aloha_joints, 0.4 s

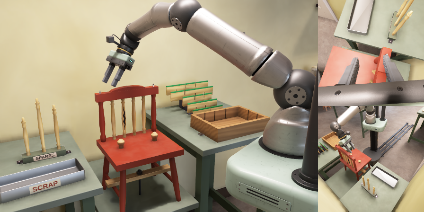R joints -17 55 -41 62 67 81 62, 725 91 313, 10 54 -84, 99 -2 11, 46. Torso joints 585. Base. Camera -215 820 585, 65 -70 -30, -74 -68 -1
[-0.294, 0.960, -0.708, 1.078, 1.165, 1.417, 1.086, 0.42, 0.585, 0.000, 0.000, 0.000]

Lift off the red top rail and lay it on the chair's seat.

[-0.247, 0.991, -0.689, 1.032, 1.259, 1.360, 1.374, 0.42, 0.585, 0.000, 0.000, 0.000]
